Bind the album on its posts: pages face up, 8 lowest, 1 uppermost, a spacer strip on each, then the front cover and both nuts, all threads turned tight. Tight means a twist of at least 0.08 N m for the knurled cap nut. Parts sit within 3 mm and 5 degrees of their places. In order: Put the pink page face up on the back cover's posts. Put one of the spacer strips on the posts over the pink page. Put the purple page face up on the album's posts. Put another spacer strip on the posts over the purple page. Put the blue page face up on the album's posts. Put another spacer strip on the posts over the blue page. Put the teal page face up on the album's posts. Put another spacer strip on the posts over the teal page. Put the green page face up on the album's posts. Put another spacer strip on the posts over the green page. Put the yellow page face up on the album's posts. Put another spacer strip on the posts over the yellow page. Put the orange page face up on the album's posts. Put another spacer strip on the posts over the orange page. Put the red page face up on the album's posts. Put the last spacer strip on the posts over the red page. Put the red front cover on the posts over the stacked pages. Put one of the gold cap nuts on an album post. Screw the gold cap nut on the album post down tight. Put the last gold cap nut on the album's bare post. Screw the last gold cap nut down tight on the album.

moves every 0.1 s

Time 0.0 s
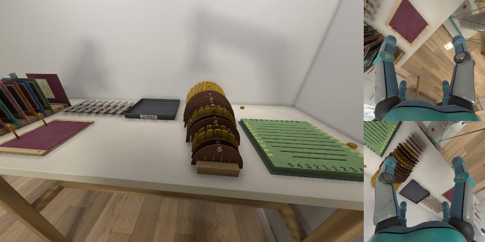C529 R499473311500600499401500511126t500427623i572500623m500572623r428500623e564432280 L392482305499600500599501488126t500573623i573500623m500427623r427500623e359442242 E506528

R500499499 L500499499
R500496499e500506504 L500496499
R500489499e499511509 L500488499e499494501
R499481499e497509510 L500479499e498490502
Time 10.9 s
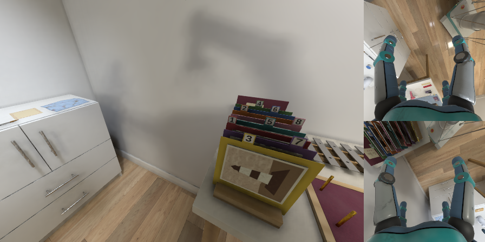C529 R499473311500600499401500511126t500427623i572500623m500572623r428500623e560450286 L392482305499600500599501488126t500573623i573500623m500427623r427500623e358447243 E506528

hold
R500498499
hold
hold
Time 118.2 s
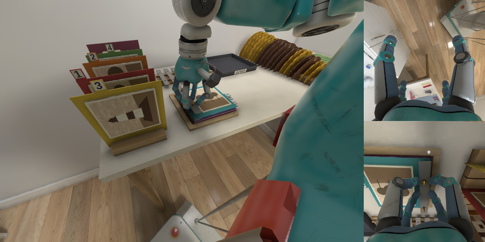C546 R506554322501600501407501536028t500479623i522500622m500521623r479500622e576504338 L371475195500600499571501570126t500573623i573500623m500427623r427500623e397440129 E455546

R500504500i496499498m498495498r505499498
R500503500499500500500i496499498m498495498r505499498
R500503500i496499499m498495499
R500504500i496499499m498495498r505499498
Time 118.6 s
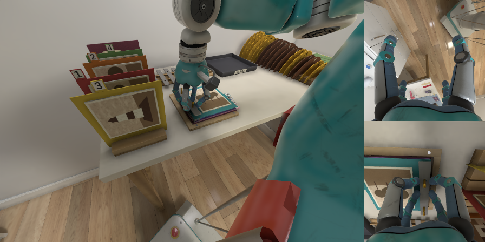C546 R506556322501600500407501536028t500479623i522500622m500521623r479500622e576505337 L371475195500600499571501570126t500573623i573500623m500427623r427500623e397440129 E455546

Ri496499499m498495498r505499498
R500500500m498495498
Ri495499498m498495498r505499498
Ri495499498m498495498r505499498
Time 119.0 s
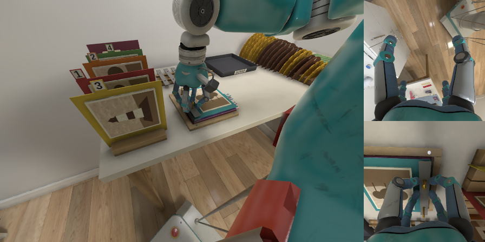C546 R506557322501600500407501536028t500479623i522500622m500521623r479500622e576505337 L371475195500600499571501570126t500573623i573500623m500427623r427500623e397440129 E455546

Ri495499498m498495498r505499498
Rt500501499i498500499m499498499r502500499
R501498499t500501500i500500501m500500501r501500500
Rt500499500i502500500m500501500r499500500
R500498500t500497500i503500500m500503500r497500500
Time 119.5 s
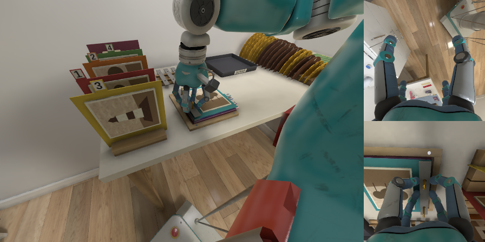C546 R506557322501600500407501536030t500479623i523500623m500522623r478500623e577505337 L371475195500600499571501570126t500573623i573500623m500427623r427500623e397440129 E455546

R500498500t500496500i504500500m500504500r496500500
Rt500494500i506500500m500506500r494500500
Ri504500500
Rt500496500
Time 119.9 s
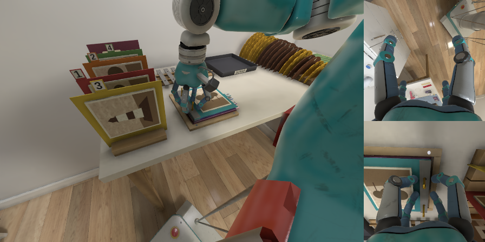C546 R506557322501600500407501536041t500473623i528500622m500527623r473500623e576505337 L371475195500600499571501570126t500573623i573500623m500427623r427500623e397440129 E455546

Ri501500501
R501492500t500501500i499500500m500497499r502500500
R501481500t500504499i494500499m500492498r507500498
R497468502
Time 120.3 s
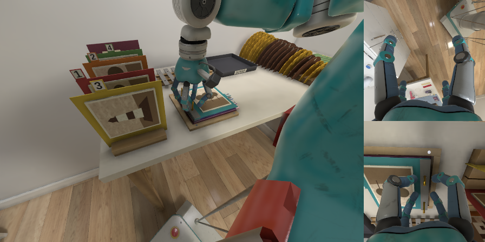C546 R506553322501600500407501536039t500473622i527500623m500526622r474500622e576503338 L371475195500600499571501570126t500573623i573500623m500427623r427500623e397440129 E455546

R491457504t500504499
R483452507500500501500t500499501i500500501m500501501r499500501e480470518
R475452511500500502500i503500501m500505501r496500502e475459521
R468454515500501502500e469465516
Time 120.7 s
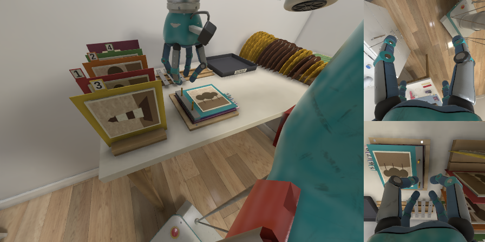C546 R499534326500600500407500536035t500475622i525500623m500523622r476500622e568491345 L371475194500600499571501570126t500573623i573500623m500427623r427500623e397440129 E455546

R463458516500501502500m500503501e466468512
R459463517e464472509
R456467519500501502500e460473505
R454471519e461475502
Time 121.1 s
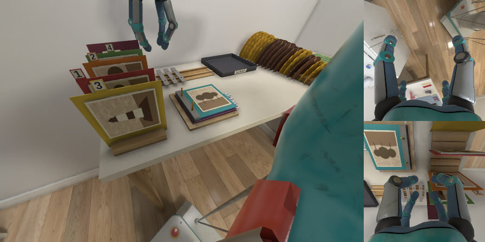C546 R481518333497600499407498537039t500474623i527500623m500526623r474500623e552478349 L371475195500600499571501570126t500573623i573500623m500427623r427500623e397440129 E455546

R452474520501501501500
R452482519
R453494517502501499500
R461505513
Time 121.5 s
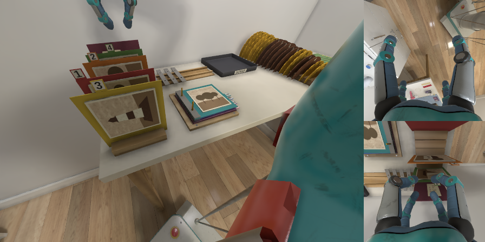C546 R460510342498600500408498538039t500474623i527500623m500526623r474500623e532472346 L371475195500600499571501570126t500573623i573500623m500427623r427500623e397440129 E455546

R474513507502500499500
R487513504
R496506501501500500500
hold
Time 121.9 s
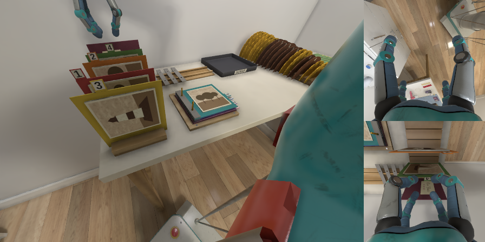C546 R452515344499600502408498538039t500474623i527500623m500526623r474500623e524473344 L371475195500600499571501570126t500573623i573500623m500427623r427500623e397440129 E455546

hold
hold
R501505501t500504500i496500500m500495500r505500500
R501512501499500500500
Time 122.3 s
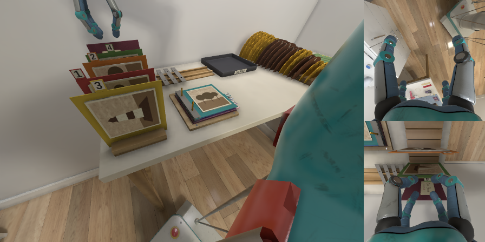C546 R452516344499600502408498538037t500475623i526500623m500526623r475500623e525474344 L371475195500600499571501570126t500573623i573500623m500427623r427500623e397440129 E455546

R501517501t500504500i496500500m500495500r505500500
R502519501t500504500i496500500m500495500r505500500
R501517500t500504500i496500500m500495500r505500500
R501514499t500504500i496500500m500495500r505500500
